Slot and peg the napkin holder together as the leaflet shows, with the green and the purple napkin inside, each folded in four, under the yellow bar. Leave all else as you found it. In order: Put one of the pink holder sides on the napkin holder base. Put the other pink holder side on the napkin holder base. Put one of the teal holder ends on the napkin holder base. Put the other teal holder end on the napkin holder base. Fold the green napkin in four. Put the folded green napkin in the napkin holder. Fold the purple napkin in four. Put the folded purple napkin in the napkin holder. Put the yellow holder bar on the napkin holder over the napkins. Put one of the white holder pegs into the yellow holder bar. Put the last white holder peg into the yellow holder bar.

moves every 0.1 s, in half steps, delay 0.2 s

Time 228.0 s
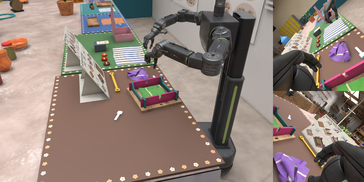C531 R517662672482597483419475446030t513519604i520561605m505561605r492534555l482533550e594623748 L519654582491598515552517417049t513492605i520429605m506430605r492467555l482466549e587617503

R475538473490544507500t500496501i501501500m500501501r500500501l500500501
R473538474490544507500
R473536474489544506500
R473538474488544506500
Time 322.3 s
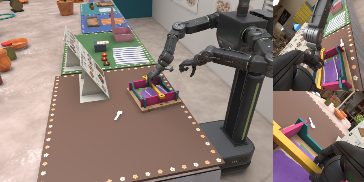C531 R522690579497600499408497460011t513525604i520549606m505549605r492536547l482535543e572623656 L569654554487598512572518433049t513492604i520430605m505429605r492467556l482467550e655616495

R504512503
R504512503
R501512502e503504489
R501512502
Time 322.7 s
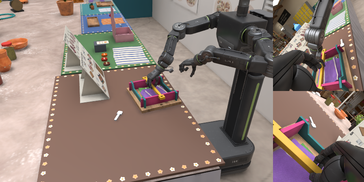C531 R522692579497600499408497460011t513525604i520549606m505548605r492536547l482535543e572624656 L569654554487598512572518433049t513492604i520430605m505429605r492467556l482467550e655616495

R502512504
R504512503
R504512503502500499500
R504510503
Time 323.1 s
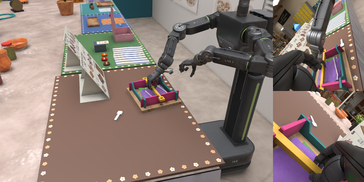C531 R522695579497600499408497460011t513525604i520549606m505548605r492536547l482535543e573625655 L569654554487598512572518433049t513492604i520430605m505429605r492467556l482467550e655616495

R502506504
hold
hold
R501498502
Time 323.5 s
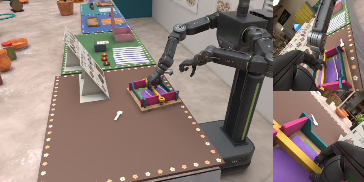C531 R522696579497600500408497460011t513525604i520549606m505548605r492536547l482535543e573626654 L570654554487598512572518433049t513492604i520430605m505429605r492467556l482467550e655616495

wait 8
Rt500509498i499496499m500496498
R502500504t500501500i500499500m500499500
R502502504t500499500i500501500m500501500
Rt500499500i500502500m500502500
Rt500498500i500502500m500502500
Rt500498500i500503500m500503500
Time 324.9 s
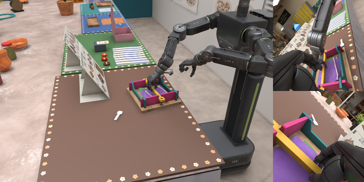C531 R522696579497600500408497460014t513523605i520550606m505550605r492536547l482535543e573626654 L569654554487598512572518433049t513492604i520430605m505429605r492467556l482467550e655616495

Rt500495500i500507500m500506500r500500501l500499502
Rt500497500m500506500r500497503
Rt500500499r500498505l501498504
Rt500502500i500501499r500499503l500500503
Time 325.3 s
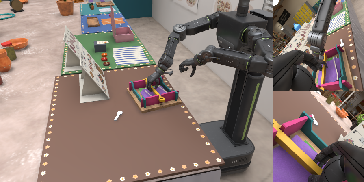C531 R522697579497600500408497460024t513519605i520557606m505555605r492535549l481535544e573626654 L569654554487598512572518433049t513492604i520430605m505429605r492467556l482467550e655616495

R501488502r500500502l500500503
R501462502r500500502l500500502
R503430505
R507402514498496501500r500500502
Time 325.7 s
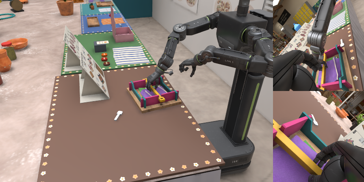C531 R522694578497600500408497460024t513521605i520557605m505557605r492534552l482534548e573625654 L569654554487598512572518433049t513492604i520430605m505429605r492467556l482467550e655616495

R515392533498490501500r500500502l500500501e481432559
R527402565496480502500e481432598
R539422592495472503500l501499501e489442630 Le496506502
R546442614495466503500e501458650
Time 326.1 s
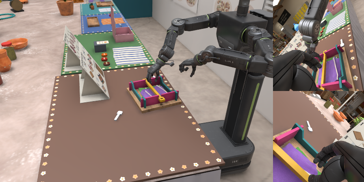C531 R524678583496600499410496456024t513521605i520557605m505557605r492534555l482534549e570614664 L569654553487598512572518433049t513492604i520430605m505429605r492467556l482467550e655616495

R549452621495462503500e513464651 Le497498499
R550460623495460503500
R552460622495460503500
R552460622495460503500
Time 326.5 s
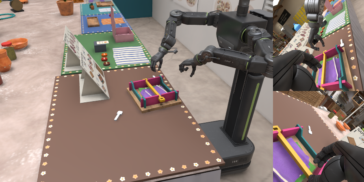C531 R531668603494600494422491438024t513521605i520557605m505557605r492534555l483533550e571607691 L569654554487598512572518433049t513492604i520430605m505429605r492467556l482467550e655616495

R553460624495462503500
R551462624495462503500e577476627
R550462623495462503500
R548462619495460503500
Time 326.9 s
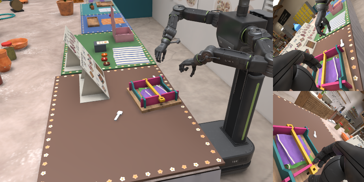C531 R539662621492599490436487424024t513521605i520557605m505557605r492534555l483533550e579605710 L569654554487598512572518433049t513492604i520430605m505429605r492467556l482467550e656616495

R546464609495464503500
R538468591496470502500
R530476566496478502500
R518488538498486501500
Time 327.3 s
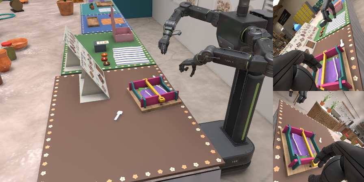C531 R547656641493599485455483412024t513521605i520557605m505557605r492534555l483533550e595603730 L569654554487598512572518433049t513492604i520430605m505429605r492467556l482467550e655616495

R508496516
hold
hold
hold
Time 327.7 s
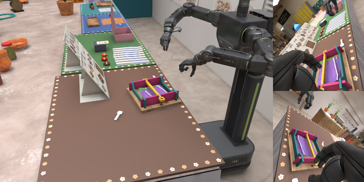C531 R550654647493598483462482409024t513521605i520557605m505557605r492534555l483533550e603605737 L569654554487598512572518433049t513492604i520430605m505429605r492467556l482467550e655616495

R496512500502508499500t500496500i500504500m500504500
R489528497503518496500
R479546495504528495500
R474558493506536495500
